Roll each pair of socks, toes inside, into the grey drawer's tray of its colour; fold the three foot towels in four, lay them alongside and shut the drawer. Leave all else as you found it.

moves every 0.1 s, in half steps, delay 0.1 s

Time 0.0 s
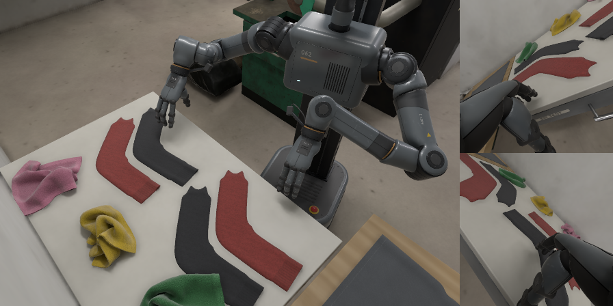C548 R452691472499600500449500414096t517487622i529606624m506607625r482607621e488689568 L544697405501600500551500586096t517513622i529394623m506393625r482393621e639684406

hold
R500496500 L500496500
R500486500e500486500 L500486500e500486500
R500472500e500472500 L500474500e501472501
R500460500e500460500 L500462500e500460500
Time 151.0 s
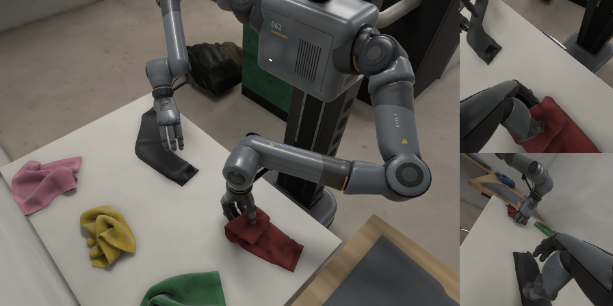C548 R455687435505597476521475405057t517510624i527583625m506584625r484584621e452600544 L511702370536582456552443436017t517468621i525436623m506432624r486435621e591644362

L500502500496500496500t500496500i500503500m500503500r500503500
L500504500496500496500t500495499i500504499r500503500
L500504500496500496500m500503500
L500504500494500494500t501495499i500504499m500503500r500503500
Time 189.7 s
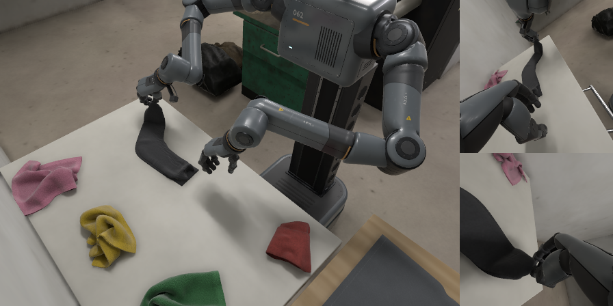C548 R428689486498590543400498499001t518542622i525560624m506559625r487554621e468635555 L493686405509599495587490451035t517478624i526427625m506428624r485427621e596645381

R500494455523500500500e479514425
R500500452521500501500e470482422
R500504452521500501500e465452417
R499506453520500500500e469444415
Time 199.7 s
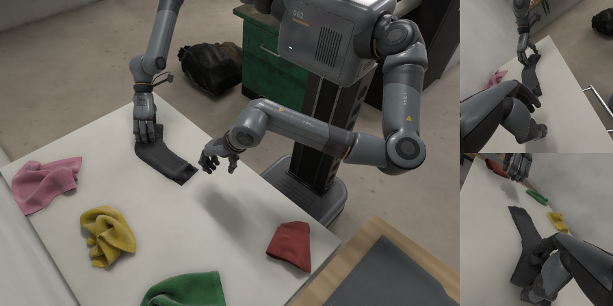C548 R429701460500599490499490401069t517503624i527588625m506590625r484589621e463604551 L493686405509599495587490451035t517478624i526427625m506428624r485427621e596645381

R500502503497500500500t500504500i499495500m500495500r500496500
R500502503497500500500t500504500i500496500m500495500r500496500
R500502503497500500500t500507500i500495500m500495500r500495500
R500502503496500499500t500505500i500496500m500495500r500495500
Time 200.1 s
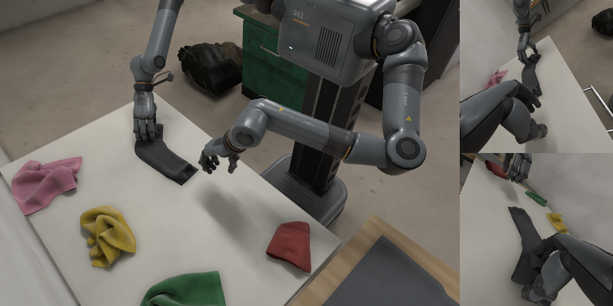C548 R429701460500599488499488401061t517506624i527582625m506584625r484585621e463605552 L493686405509599495587490451035t517478624i526427625m506428624r485427621e596645381

Rt500507500i500495500m500495500r500495500
R501502501497500500500t500505500i500496500m500495500r500495500
R501502501496500501500t500507500i500495500m500495500r500495500
Rt500501500i500499500m500499500r501494500
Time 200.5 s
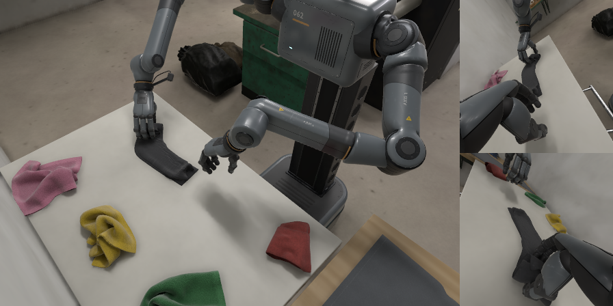C548 R429701461500599486499486401050t517511624i526577625m506578625r485579621e463605553 L493686405509599495587490451035t517478624i526427625m506428624r485427621e596645381

R501504501497500500500t500505500i500497500m500499500r501493500
R501504501496500499500t501509499i500495499m500497499r501494500
R500504503496500499500t501509499m500497499
Rt501511499i500494499m500496499r500497500
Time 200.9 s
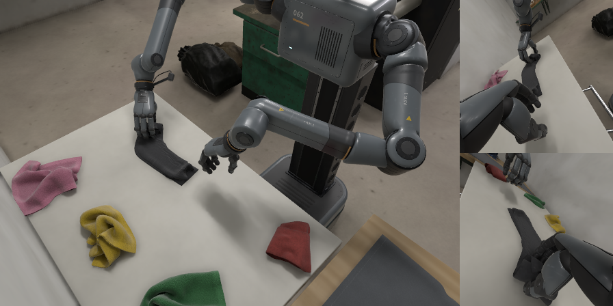C548 R429701461500599484499484401043t517515624i526574624m506575625r485572621e464606554 L493686405509599495587490451035t517478624i526427625m506428624r485427621e596645381

R500502500497500500500t500506500m500497500r500497500
R501502501496500501500t500507499i500495500m500496500r500496500
R500500503t500503500m500496500r500496500
R500500503497500500500t500506499i500495500m500496500r500496500
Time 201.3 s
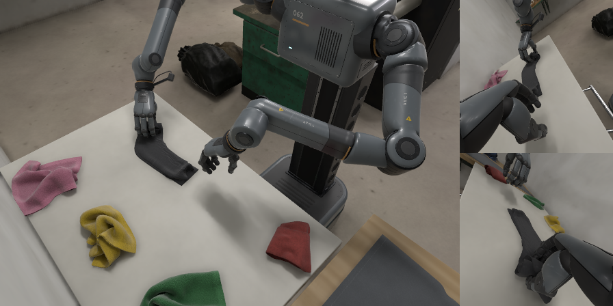C548 R429701462500598482499482402029t517524623i525568624m506571624r486568621e464606555 L493686405509599495587490451035t517478624i526427625m506428624r485427621e596645381

R500500503496500499500t500503500i500497500m500497500r500496500
R500500503t500506499i500495499m500496500r500496500
R500500503497500500500t499500501i500499501m500497501r500496499
Rt500501501i500498501m500496501
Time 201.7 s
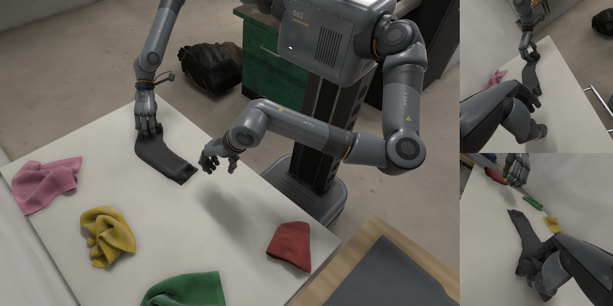C548 R429701462500598479499479402021t517528622i525564624m506567624r486563621e465607556 L493686405509599495587490451035t517478624i526427625m506428624r485427621e596645381

Rt500501501i500498501m500496500
Rt500503501i500496500m500495500r500499500
Rt500504501i500495500m500495500r500498500
Rt500505500m500496500
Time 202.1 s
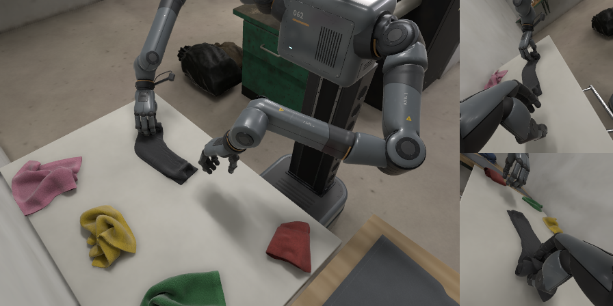C548 R429701462500598478499478402017t517529624i525563625m506563625r486561621e465608556 L493686405509599495587490451035t517478624i526427625m506428624r485427621e596645381

R501502501t500503499i500497499m500499499r500497500
Rt500508498i500494498m500497499r501493500
R500502500t501512497i499492498m500496499
Rt501514497i499491498m500495499
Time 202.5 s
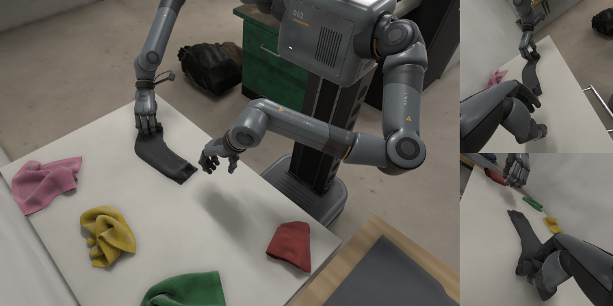C548 R429701462500598479499479402013t517531624i525560625m506560625r486557621e465607557 L493686405509599495587490451035t517478624i526427625m506428624r485427621e596645381

Rt501513496
Rt501513496m500496498
Ri499491497r500498500
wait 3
R500500503m500496499
hold
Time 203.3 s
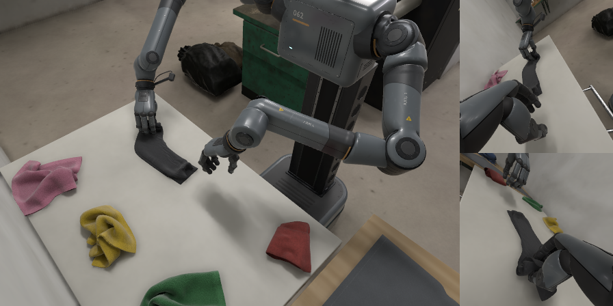C548 R429701462500598478499478402009t516533624i525559625m506558624r487553622e465608556 L493686405509599495587490451035t517478624i526427625m506428624r485427621e596645381

hold
hold
R500498497503500500500t502513496
R500496497506500500500
R501494496511500500500
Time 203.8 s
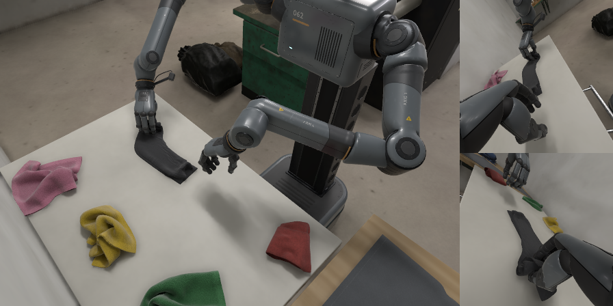C548 R429701462500598479499479402009t516533624i525559625m506558625r487553622e465607556 L493686405509599495587490451035t517478624i526427625m506428624r485427621e596645381

R500490494514500500500
R500490492517500500500
R501492490521500499500
R500490489525498500500e489478469
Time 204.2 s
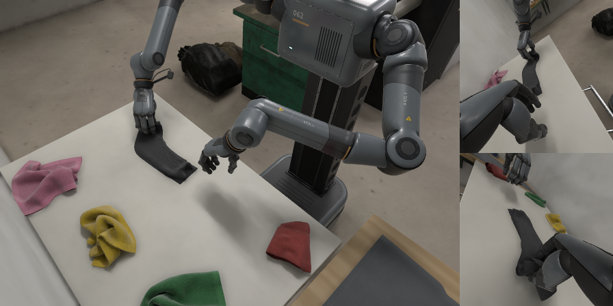C548 R429699462500599489499489401009t516533624i525559625m506558625r487553621e464604554 L493686405509599495587490451035t517478624i526427625m506428624r485427621e596645381

R500490489530496501500
R500492486533496501500
R499494484535496501500
R499494484537496500500
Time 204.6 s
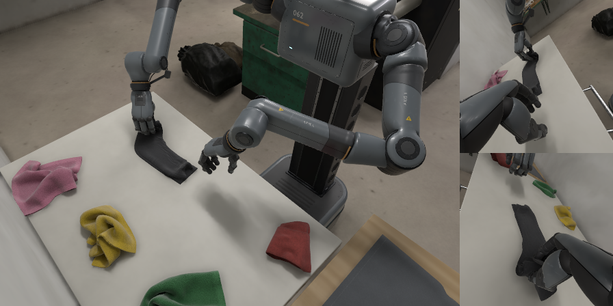C548 R429698460500599511501511401008t516533624i525559625m506558625r487553621e461600546 L493686405509599495587490451035t517478624i526427625m506428624r485427621e596645381

R501498484537496500500
R501500484535496501500
R500500483534494503500
R500502483534494503500
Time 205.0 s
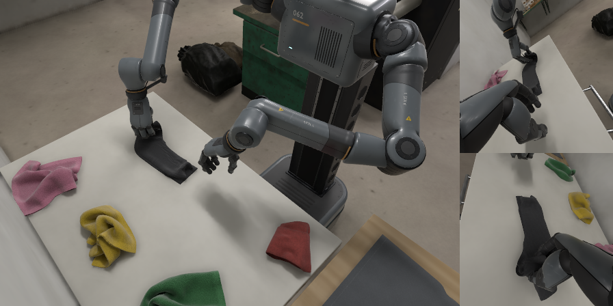C548 R429697458499593537504537407008t516533623i524558625m506558625r487552621e458601534 L493686405509599495587490451035t517478624i526427625m506428624r485427621e596645381

R500506483537496503500
R500506483537496503500
R500506483534494503500
R501506484531494503500
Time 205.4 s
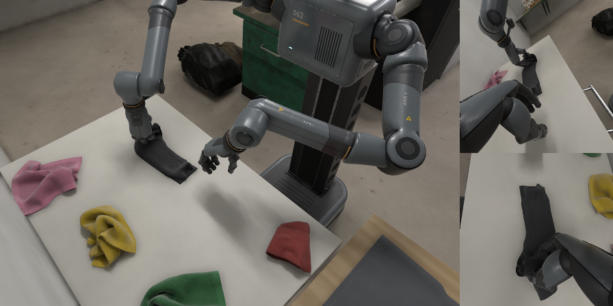C548 R429698455496580560506560421008t516534623i524558625m506557625r487552621e456604518 L493686405509599495587490451035t517478624i526427625m506428624r485427621e596645381

R501506487528496503500e510512431
R501504490524498504500
R501504490517498503500
R500502494508498503500
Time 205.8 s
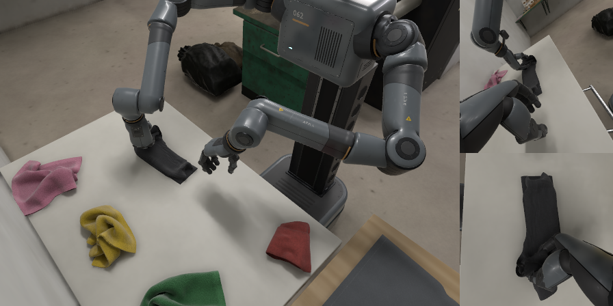C548 R429698453493565576507576435008t516534623i524558625m506557625r487552621e458607504 L493686405509599495587490451035t517478624i526427625m506428624r485427621e596645381

hold
hold
hold
hold
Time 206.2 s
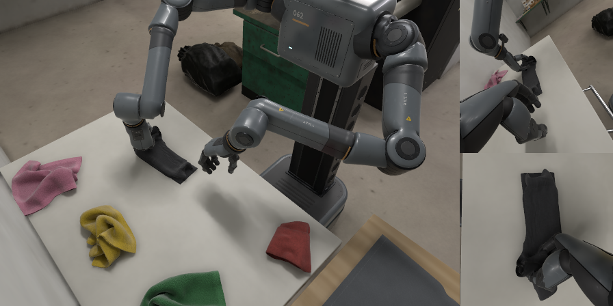C548 R429698452491562578506578438007t516534623i524558625m506557625r487552621e459608502 L493686405509599495587490451035t517478624i526427625m506428624r485427621e596645381

hold
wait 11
R501500499493500499500
R501498499483500497500t501511497i500494498m500498499r500501500
R501496499480500497500t501505499i500499499m500501500r500505500
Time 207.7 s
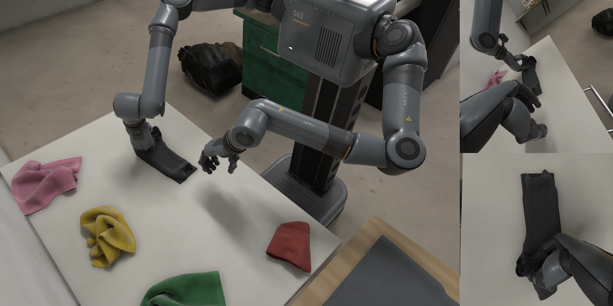C548 R429699452491564577506577437007t516534623i524558625m506557625r487552621e458607503 L493686405509599495587490451035t517478624i526427625m506428624r485427621e596645381

R501496499480500497500t501500500i500503500m500504500r499508500
R501496499480500497500t500497500i500505500m500506500r499508499
R503496497480500497500t500498500i500502500m500503500
R501496496480500497500t500494500i501506500m500507500r499507500
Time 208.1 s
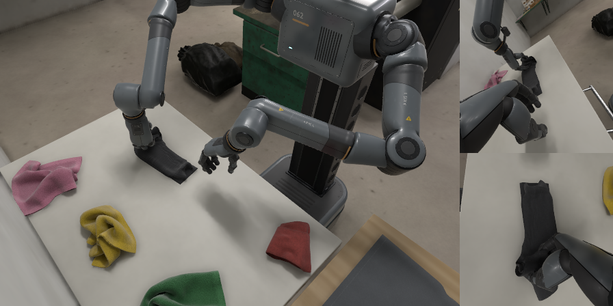C548 R429698451493575566508567426013t517532624i525562625m506561625r486559621e457605510 L493686405509599495587490451035t517478624i526427625m506428624r485427621e596645381

R500496497480500497500t500497500i500503499m500502500r500503500
R500498497482500499500t500493500i501507499m500506500r499507500
R501498499484500499500t500499500i500501500m500501500r500502500
R500498497486500497500t500495500i500505501m500505500r499506500
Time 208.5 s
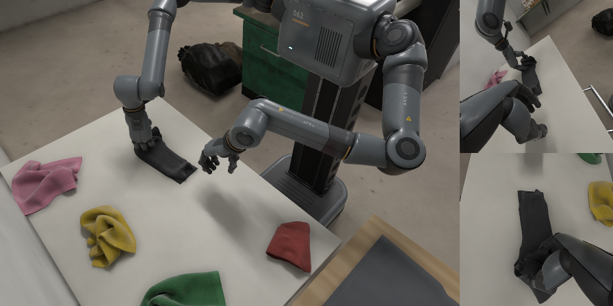C548 R429698450494583555509555417022t516527624i525566624m506566625r486565621e456604517 L493686405509599495587490451035t517478624i526427625m506428624r485427621e596645381

R501498496486500497500t500498500i500501501m500502500r500503500
R501500496486500500500t500494500i500505500m500506500r499506500
R501500496486500500500t500499500i500501500m500501500r500501500
R500498497486502497500t500494500i501506500m500506500r499506500
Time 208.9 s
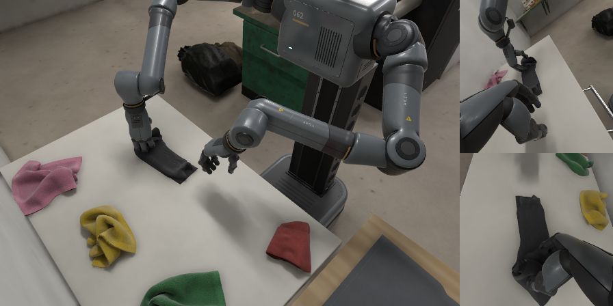C548 R430698449494589545510546412031t516523624i526570625m506570625r485571621e456604522 L493686405509599495587490451035t517478624i526427625m506428624r485427621e596645381

R501498499486500497500
hold
R500500500497500500500
hold
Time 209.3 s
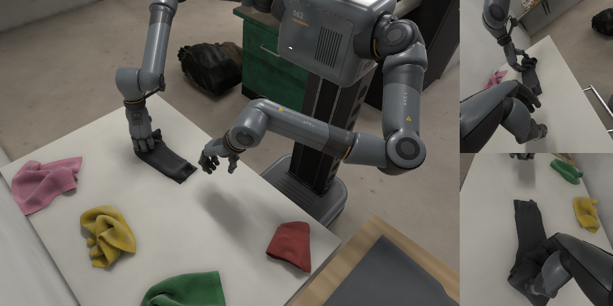C548 R430697448495593537510538408041t516518624i526576625m506576625r485576621e456604526 L493686405509599495587490451035t517478624i526427625m506428624r485427621e596645381

hold
hold
R500498494499500499500t500497500i500502500m500503500r500502500
R501498487497500500500t500499500i500501500m500501500r500501500
R501498484494500500500t500493500i501506500m500507500r499506500
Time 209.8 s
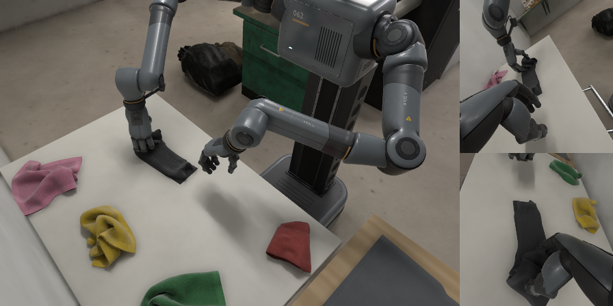C548 R430697447496593536510537407045t516516624i526577625m506577625r485577621e456604526 L493686405509599495587490451035t517478624i526427625m506428624r485427621e596645381

R501498484493500499500t501499500i500501500m500501500r500502500
R501498487492500500500t501494500i501506500m500506500r499506500
R501496493490500499500t500499500i500502500m500501500r500501500e501492507
R501488499484500499500t500493500i501507500m500507500r499507500
